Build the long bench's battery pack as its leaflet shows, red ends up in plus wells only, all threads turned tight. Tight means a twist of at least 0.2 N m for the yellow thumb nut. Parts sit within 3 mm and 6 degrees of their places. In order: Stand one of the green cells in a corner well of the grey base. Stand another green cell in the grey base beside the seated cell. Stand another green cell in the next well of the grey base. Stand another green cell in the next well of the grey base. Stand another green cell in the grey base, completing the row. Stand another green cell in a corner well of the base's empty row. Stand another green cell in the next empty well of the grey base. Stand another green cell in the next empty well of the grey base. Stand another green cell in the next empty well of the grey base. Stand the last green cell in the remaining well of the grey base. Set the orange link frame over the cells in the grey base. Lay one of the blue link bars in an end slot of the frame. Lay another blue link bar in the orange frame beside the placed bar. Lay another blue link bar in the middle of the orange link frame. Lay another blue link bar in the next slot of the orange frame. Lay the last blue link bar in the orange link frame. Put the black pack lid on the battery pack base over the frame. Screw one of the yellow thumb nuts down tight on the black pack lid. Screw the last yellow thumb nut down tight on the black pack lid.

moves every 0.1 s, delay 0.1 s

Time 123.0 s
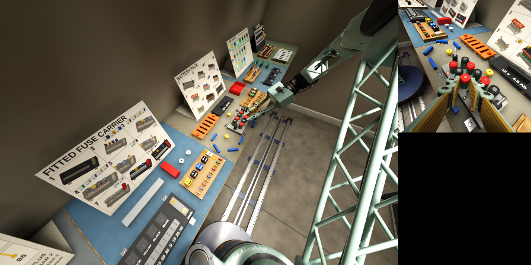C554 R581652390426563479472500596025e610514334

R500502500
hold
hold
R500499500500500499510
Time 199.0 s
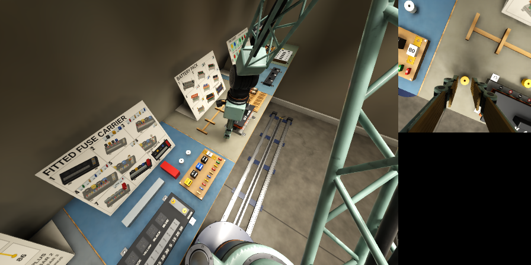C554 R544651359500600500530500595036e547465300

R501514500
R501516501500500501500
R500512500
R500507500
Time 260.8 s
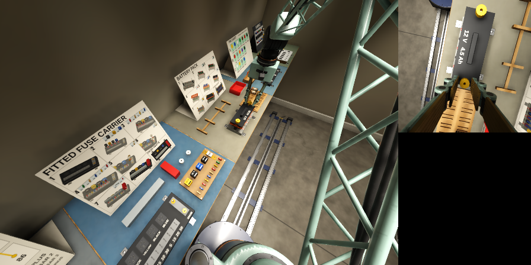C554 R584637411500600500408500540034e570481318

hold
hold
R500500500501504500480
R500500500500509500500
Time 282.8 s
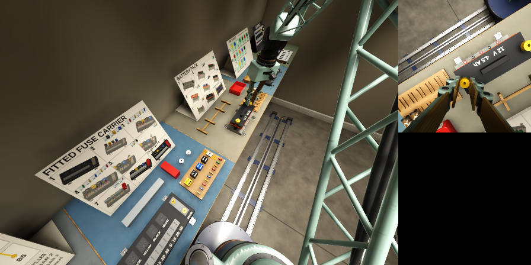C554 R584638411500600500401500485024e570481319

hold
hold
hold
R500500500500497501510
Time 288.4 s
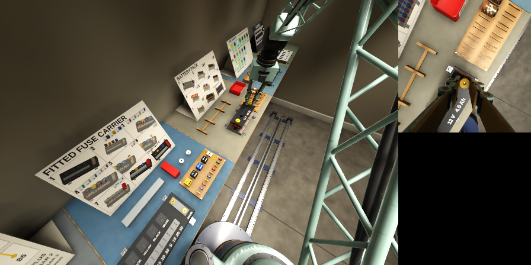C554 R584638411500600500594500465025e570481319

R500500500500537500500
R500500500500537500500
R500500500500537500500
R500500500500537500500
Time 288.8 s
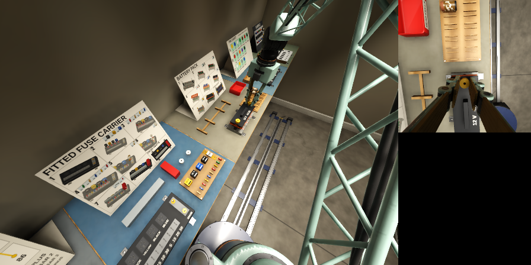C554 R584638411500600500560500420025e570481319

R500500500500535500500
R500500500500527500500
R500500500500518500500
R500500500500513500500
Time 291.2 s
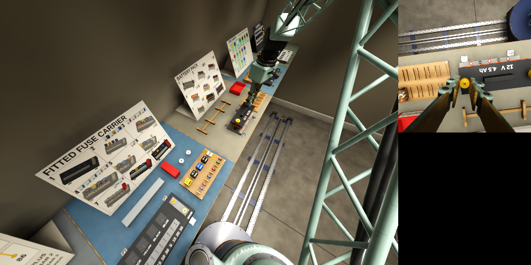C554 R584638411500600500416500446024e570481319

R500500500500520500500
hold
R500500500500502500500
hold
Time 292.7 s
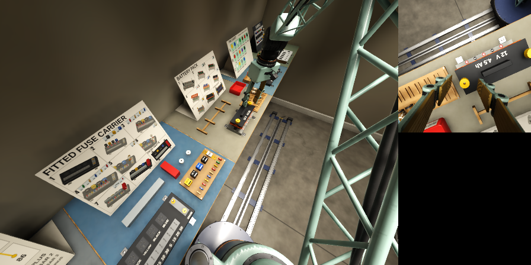C554 R584638411500600500408500461070e570481318

R500476500
R500464500
R500457500
R500454500
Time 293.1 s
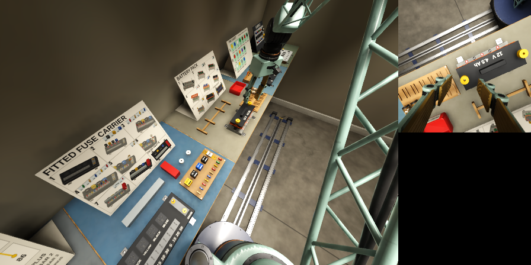C554 R584626411500600501408500461070e569475312

R500455500
R500462501
R500472500
R500486501
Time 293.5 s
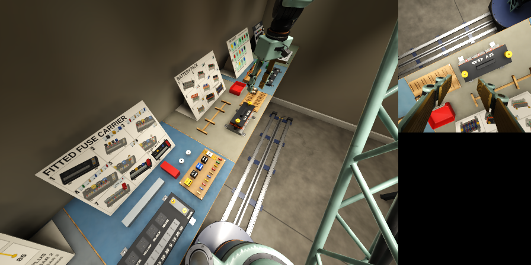C554 R584608411500600501408500461070e568470305

hold
hold
hold
hold
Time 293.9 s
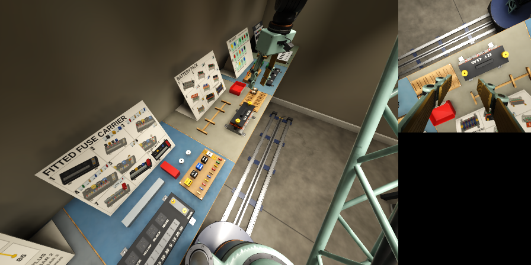C554 R584606411500600500408500461070e568470305

hold
hold
hold
hold
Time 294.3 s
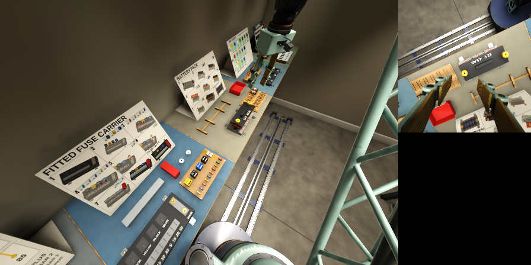C554 R584606411500600500408500461070e568470306

hold
hold
hold
hold
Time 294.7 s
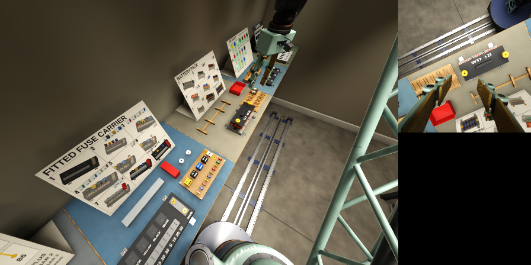C554 R584606411500600500408500461070e568470306

done
